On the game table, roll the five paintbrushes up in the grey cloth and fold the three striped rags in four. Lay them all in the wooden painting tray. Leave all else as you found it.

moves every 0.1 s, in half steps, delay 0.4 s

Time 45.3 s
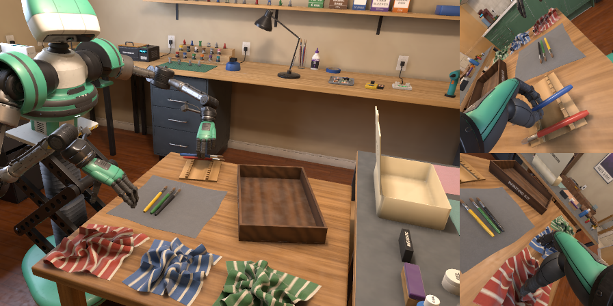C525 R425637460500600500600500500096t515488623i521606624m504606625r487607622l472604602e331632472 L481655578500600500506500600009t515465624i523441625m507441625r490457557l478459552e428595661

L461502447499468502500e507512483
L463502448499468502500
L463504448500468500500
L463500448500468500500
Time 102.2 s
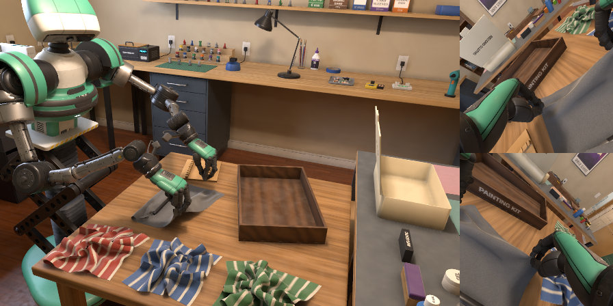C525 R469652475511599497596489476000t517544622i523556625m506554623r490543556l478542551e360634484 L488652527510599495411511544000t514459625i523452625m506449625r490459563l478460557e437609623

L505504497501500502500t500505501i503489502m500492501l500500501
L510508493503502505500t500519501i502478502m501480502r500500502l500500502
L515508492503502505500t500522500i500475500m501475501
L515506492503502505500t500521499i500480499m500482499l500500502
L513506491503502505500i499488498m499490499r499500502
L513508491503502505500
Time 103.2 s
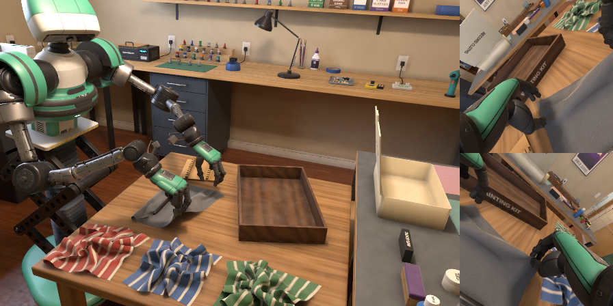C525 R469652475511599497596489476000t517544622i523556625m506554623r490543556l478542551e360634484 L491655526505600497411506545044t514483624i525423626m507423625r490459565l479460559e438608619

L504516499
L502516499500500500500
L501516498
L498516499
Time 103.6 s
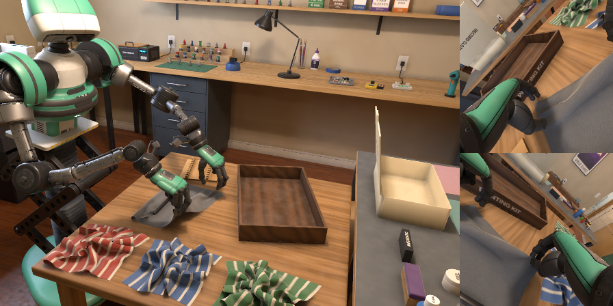C525 R469652475511599497596489476000t517544622i523556625m506554623r490543556l478542551e360634484 L493658524501600500412501547048t515485624i524422626m506422626r490460566l478461560e438608615

L500518500
L500518500
L500518500
L500516500
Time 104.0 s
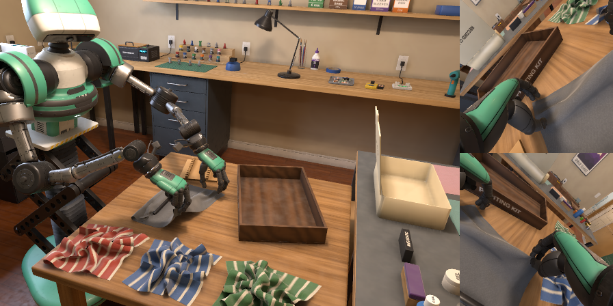C525 R469652475511599497596489476000t517544622i523556625m506554623r490543556l478542551e360634484 L494662524501600500412501547048t515485624i524422626m506422626r490460566l478461560e437609614

L500514500
L500512500
hold
L498506501
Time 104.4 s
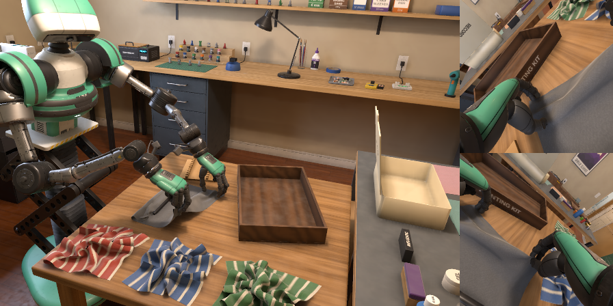C525 R469652475511599497596489476000t517544622i523556625m506554623r490543556l478542551e360634484 L494666524501600500412501547048t515485624i524422626m506422626r490460566l478461560e436610613

hold
hold
Lt500496500i500505500m500504500
Lt500490500i500510500m500509500
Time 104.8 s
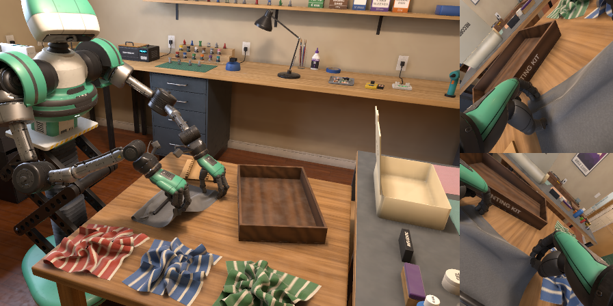C525 R469652475511599497596489476000t517544622i523556625m506554623r490543556l478542551e360634484 L494667524501600499412501547048t515485624i524422626m506422625r490460566l478461560e436611613

Lt500488500i500512500m500512500
Lt501489500i500506499m500507500
Lt501496500i500504500m500505500
Lt501496500i500502500
Lt500495500
hold
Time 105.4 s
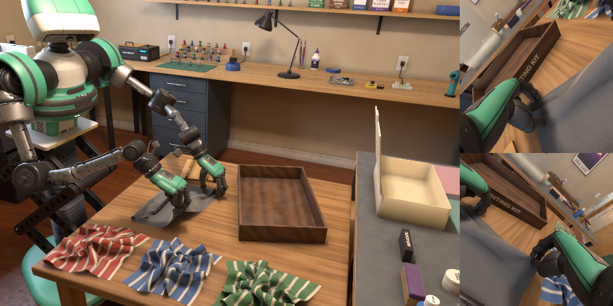C525 R469652475511599497596489476000t517544622i523556625m506554623r490543556l478542551e360634484 L494667524501600500412501547038t514481624i524429626m506428625r490460566l478461560e436611613

Lt501495499i500503499m500502499r500500499l501500499
Lt501490498i500506499m500505499r500500497l501500497
Lt501490498
Lr500500497l501500497
Lm500502500r500500497l501499497
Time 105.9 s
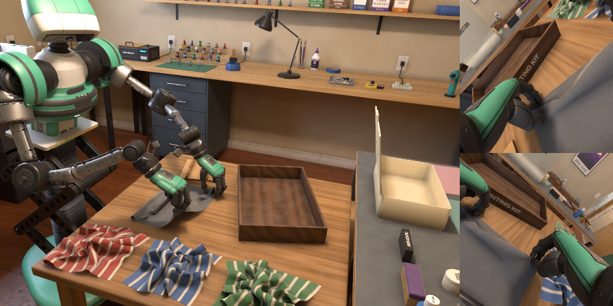C525 R469652475511599497596489476000t517544622i523556625m506554623r490543556l478542551e360634484 L494667524500600500412501547026t514476625i524435626m506435625r490460566l478461560e436611613

Lt500499500m500501500
Lt500501500r500499497l500499498
Lt500498500i500502500m500501500r500499499
L499502502t501491498i499505499m500504499r500499499
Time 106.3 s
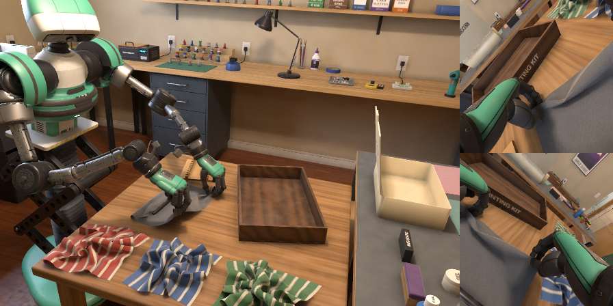C525 R469652475511599497596489476000t517544622i523556625m506554623r490543556l478542551e360634484 L494667524501600500412501547012t515468623i524441625m506440624r490460563l479461557e436611613

Lt501483495i499508498m500508497r500499499l500499499
Lt501483494i499508497m500508497r500499498l500499498
Li499506498m500506498r500499497
Lt501488496i499507498l500499498
Lm499505498
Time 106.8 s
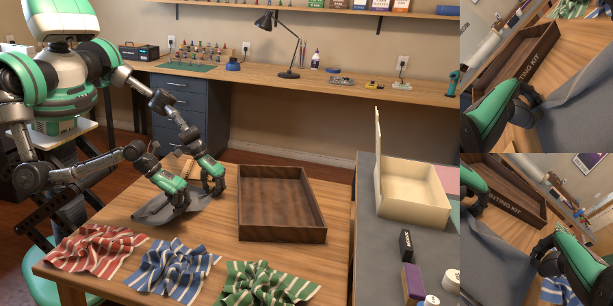C525 R469652475511599497596489476000t517544622i523556625m506554623r490543556l478542551e360634484 L494667524501600500412501547008t516466623i523443624m506442624r490459560l479460554e436611613

Lt502487495i498508497m499506498r499499499
Li498509497
Lt502487495m500507498
hold
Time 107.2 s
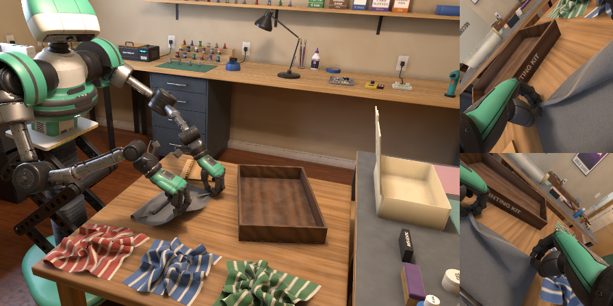C525 R469652475511599497596489476000t517544622i523556625m506554623r490543556l478542551e360634484 L494667524501600500412501547000t516459621i523446624m506446623r490458558l478459552e436611613

Lt502486495i498509497m500507497r500500499
Lt502485495i498509497
Lt502484494
Li498510497m499508497
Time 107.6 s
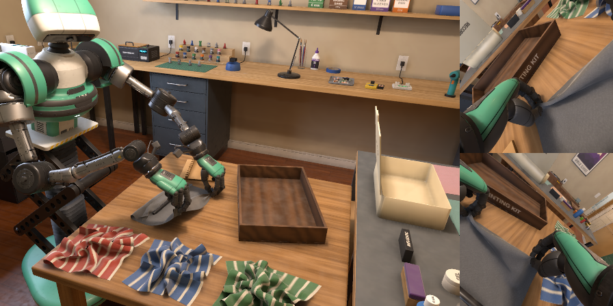C525 R469652475511599497596489476000t517544622i523556625m506554623r490543556l478542551e360634484 L494667524501600500412501547000t515459622i524447624m506447624r490457557l478458551e436611613

Li497510496m499508496
hold
Lt502483493i497510496m500508496
L499500502
L497492503
L493482504499500498500
R502498501 L491472504497498495500
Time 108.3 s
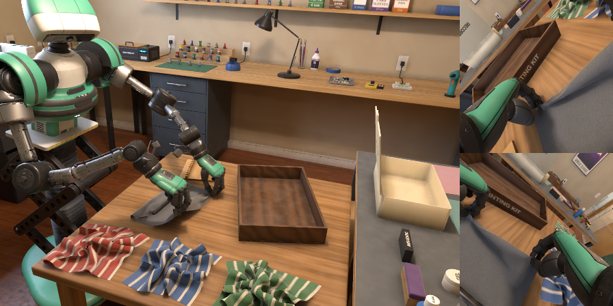C525 R469652475511599497596489476000t517544622i523556625m506554623r490543556l478542551e360634484 L494667524501600499412501547000t515460623i523447625m506448624r490457556l478458551e436611613

L490470505497498495500e505492518
R502500501 L488470505497498495500
L490470505497498495500
R500498500 L488470505497498495500
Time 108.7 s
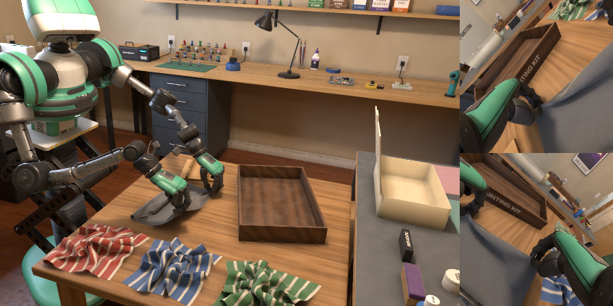C525 R469652475511599497596489476000t517544622i523556625m506554623r490543556l478542551e360634484 L493665524501600499412502547000t515460623i523448625m507448624r490457556l478458551e436611614

L488470507497498495500
R496494501 L486472506497498495500
R493492502 L484472506
R489490503 L483474508499500496500
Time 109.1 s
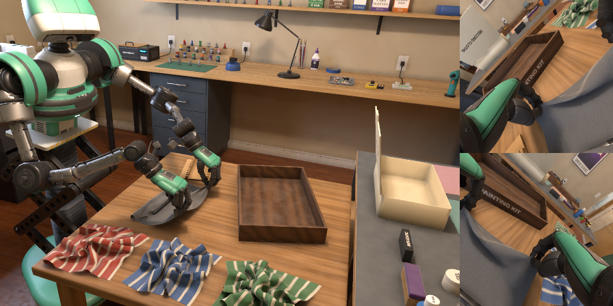C525 R470652475511599497596489476000t517544622i523556625m506554623r490543556l478542551e361634484 L491658525506600497411507545000t515460623i523448625m507448624r490457556l478458551e437610618

R486488504501500498500 L481476509497500495500
R481486507499500498500 L477480508
R474484509499500498500 L474484509499500498500
R472486511499500496500 L472486511499500496500
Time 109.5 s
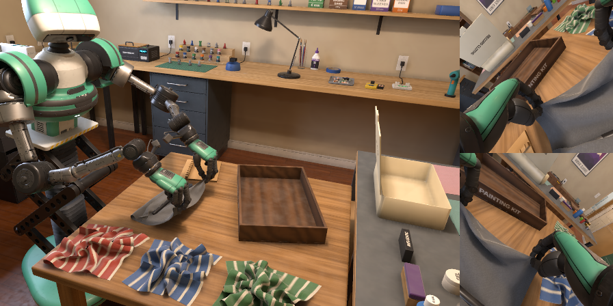C525 R469651475511599497596489476000t517544622i523556625m506554623r490543556l478542551e360634484 L488652526509599495411510544000t515460623i523448625m507448624r490457556l478458551e437610621

R472490511 L471490512
R472492511499500498500 L472492511499500498500e499498518
R469494512499500496500 L470494510499500498500
R469496512 L469496512499500498500
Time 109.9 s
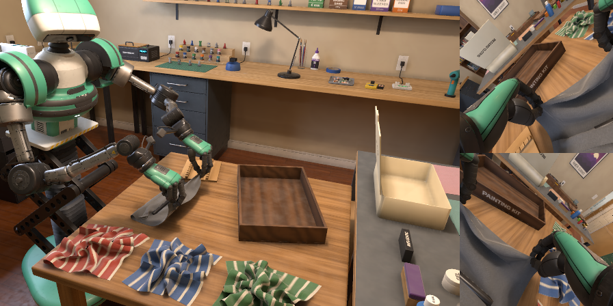C525 R465648476513599497596487476000t517544622i523556625m506554623r490543556l478542551e357635483 L484649528512599494411513544000t515460623i523448625m507448624r490457556l478458551e436610625

R470496510499500498500 L469496512499500498500
R470496510499500498500 L471496512499500498500
R470498510499500496500 L470498510499500498500
R469498512 L470500510499500498500
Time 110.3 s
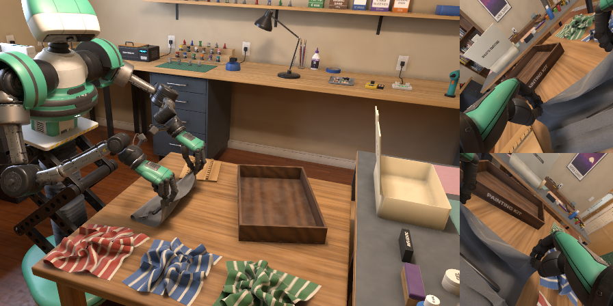C525 R458647479516599496596483476000t517544622i523556625m506554623r490543556l478542551e351637484 L477647530515599493411516543000t515460623i523448625m507448624r490457556l478458551e436610629

R469500512501500498500 L469502512499500498500
R471502512499500498500 L471502512499500496500
R472504511499500496500 L470504510499500498500
R470508510 L470506510499500498500
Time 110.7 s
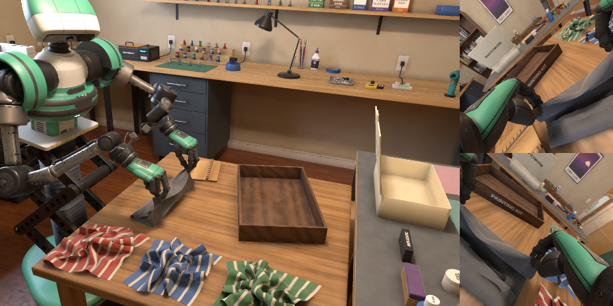C525 R452646481519598495595481476000t517544622i523556625m506554623r490543556l478542551e344639484 L471646532517598492412519543000t515460623i523448625m507448624r490457556l478458551e434611632

R470510510499500498500 L472508511499500498500e494502515
R472510511499500498500 L472512511499500498500e494502515
R472510511499500496500 L472512511499500498500
R472512511 L472512511499500498500
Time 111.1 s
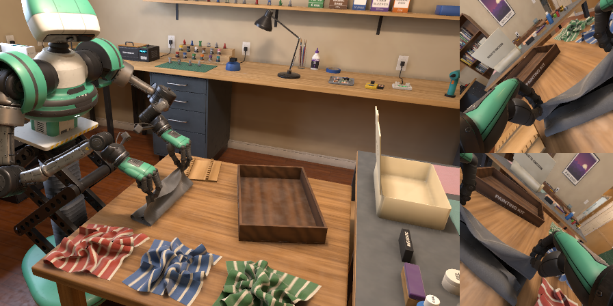C525 R447646483521598495595479476000t517544622i523556625m506554623r490543556l478542551e337640485 L466647535519598491412521543000t515460623i523448625m507448624r490457556l478458551e432613635

R474514509501500498500 L474512511499500498500
R479510508501500498500 L479510508499500498500
R482508505499500498500 L482508505499500498500
R489504503
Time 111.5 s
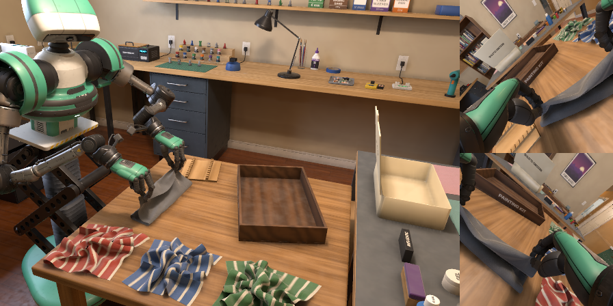C525 R440649486524597494594476477000t517544622i523556625m506554623r490543556l478542551e329640487 L459649537521597490413524543000t515460623i523448625m507448624r490457556l478458551e431614638

L495502503
hold
hold
hold
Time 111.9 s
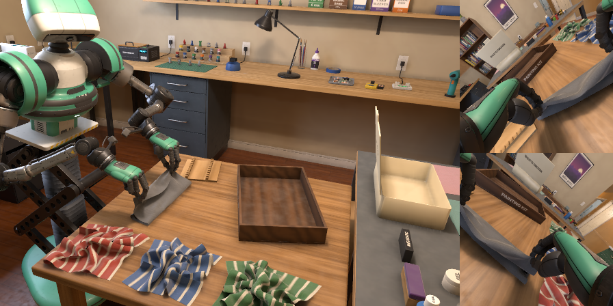C525 R436651487525597494594474477000t517544622i523556625m506554623r490543556l478542551e322639489 L455651538523597488413526542000t515460623i523448625m507448624r490457556l478458551e429616640

hold
R493504504 L495504503
R486508506 L488508505
R483510508501500498500 L481510507499500498500
R482510505 L481508507
R482510505 L483510508
